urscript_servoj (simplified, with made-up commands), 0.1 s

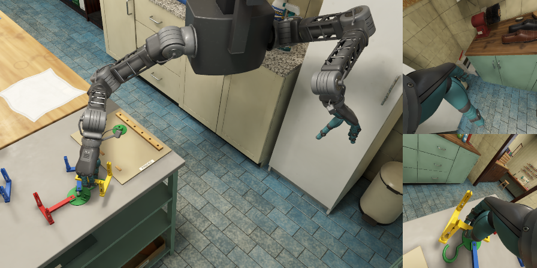R joints -20 52 35 109 44 -75 22, 430 -605 87, -2 0 -100, 89 -46 -2, 11, tips 15 32 125, 25 57 126, 7 59 125, -10 43 55. L joints 128 24 -122 85 97 -98 127, 590 191 316, 5 -8 -100, -24 -97 7, 96, tips 15 12 123, 21 -106 124, 4 -106 125, -13 -107 122. Torso joints 359. Base. Camera 1253 -518 1149, -66 24 -72, 26 96 8
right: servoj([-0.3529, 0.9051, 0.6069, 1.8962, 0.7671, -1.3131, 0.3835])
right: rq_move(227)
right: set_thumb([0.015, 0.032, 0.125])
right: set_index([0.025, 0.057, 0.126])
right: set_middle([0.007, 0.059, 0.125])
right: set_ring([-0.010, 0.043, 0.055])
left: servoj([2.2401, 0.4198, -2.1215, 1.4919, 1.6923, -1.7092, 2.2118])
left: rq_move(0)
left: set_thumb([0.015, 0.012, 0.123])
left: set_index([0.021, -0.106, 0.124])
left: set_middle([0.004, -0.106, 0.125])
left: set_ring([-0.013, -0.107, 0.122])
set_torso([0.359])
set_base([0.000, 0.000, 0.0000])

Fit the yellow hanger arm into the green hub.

right: servoj([-0.2405, 0.9496, 0.4202, 1.8102, 0.6628, -1.2720, 0.5580])
right: rq_move(254)
right: set_thumb([0.018, 0.052, 0.118])
right: set_index([0.022, 0.046, 0.122])
right: set_middle([0.006, 0.051, 0.122])
right: set_ring([-0.010, 0.042, 0.056])
left: servoj([2.2413, 0.4219, -2.1212, 1.4931, 1.6931, -1.7099, 2.2107])
